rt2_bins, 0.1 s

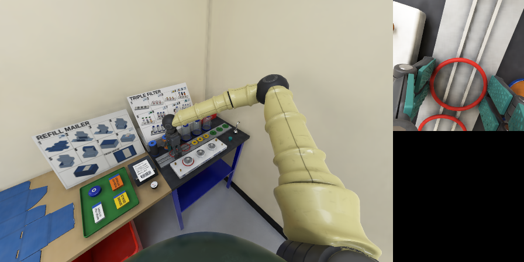R 720 -52 834, 0 0 -100, 93 37 0, 69. Base. Head -16 39. Camera 133 -25 1466, 75 -22 -63, -28 -96 0

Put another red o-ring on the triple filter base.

0 127 125 140 128 128 128 107 128 128 128 128 128
